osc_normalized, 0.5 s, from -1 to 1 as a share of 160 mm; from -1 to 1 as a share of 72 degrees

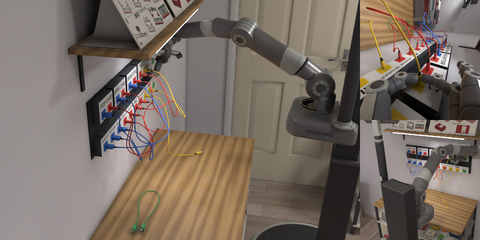R 790 165 1225, 8 89 -44, -6 45 89, 4, tips 0 -16 157, 30 98 175, 0 12 160, -30 98 176. Base. Camera -7 1846 1852, 32 -85 -42, -93 -36 1

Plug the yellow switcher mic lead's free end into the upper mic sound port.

[0.000, 0.000, 0.000, 0.000, 0.000, 0.000, 0.66, 0.000, -0.058, 0.003, 0.000, 0.099, -0.059, 0.000, 0.087, 0.004, 0.000, 0.118, -0.071, -0.002, 0.000, 0.000]
